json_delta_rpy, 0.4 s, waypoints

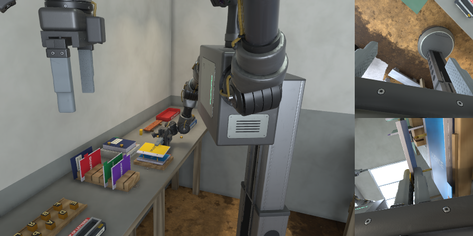R 299 -448 78, 42 90 -13, -5 -11 -99, 4. L 426 444 573, 0 0 -100, 0 -100 0, 110. Base. Camera 307 857 668, -8 -95 -31, -100 8 2

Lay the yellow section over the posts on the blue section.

{"right": {"position": {"x": 0.0, "y": 0.0, "z": -4.0}, "rotation": {"roll": -0.1, "pitch": 0.0, "yaw": 0.5}, "grip": 0.00}, "left": {"position": {"x": 0.8, "y": -0.2, "z": 0.6}}, "base": {"forward": 0.1, "left": 0.0, "turn_left": 0.0}}
